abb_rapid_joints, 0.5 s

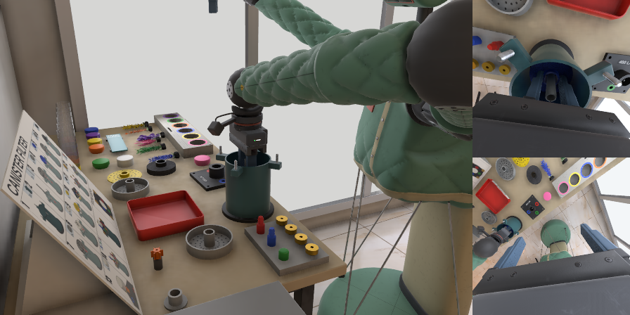R joints 127 41 -88 107 -55 105 -104, 609 -123 458, 0 0 -100, -9 -100 0, 110. L joints 122 53 -120 133 101 -75 89, 558 201 92, 0 0 -100, 26 -96 0, 31. Torso joints 466. Base. Camera 674 1056 481, -10 -92 -37, -99 11 -1
T_ROB_R: MoveAbsJ [127.1,40.5,-88.4,106.6,-55.2,105.0,-103.7], vmax, fine, tool0;
T_ROB_R: g_MoveTo 110.0;
T_ROB_L: MoveAbsJ [122.0,53.0,-119.6,133.0,101.4,-75.1,89.0], vmax, fine, tool0;
T_ROB_L: g_MoveTo 31.1;
Set_torso [465.5];
Set_base [0.0,0.0,0.0];

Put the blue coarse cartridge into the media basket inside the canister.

T_ROB_L: MoveAbsJ [121.1,52.9,-120.0,133.2,100.3,-74.5,89.3], vmax, fine, tool0;
T_ROB_L: g_MoveTo 25.9;
